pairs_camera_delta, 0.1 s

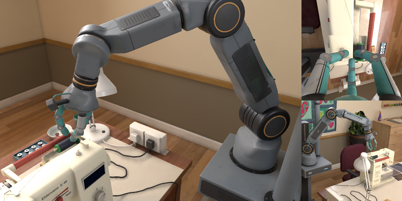R -214 88 698, -33 85 42, -43 -53 73, 16, tips 0 -17 146, 14 8 146, -14 8 146. Camera 776, 1 -89 -46

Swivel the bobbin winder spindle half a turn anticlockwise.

position x=+4 y=+6 z=-1 rotation rx=-2.9 ry=+10.4 rz=-1.6 grip=+2 thumb thumb_x=+0 thumb_y=-1 thumb_z=+0 index index_x=+1 index_y=+0 index_z=+0 middle middle_x=-1 middle_y=+1 middle_z=+0
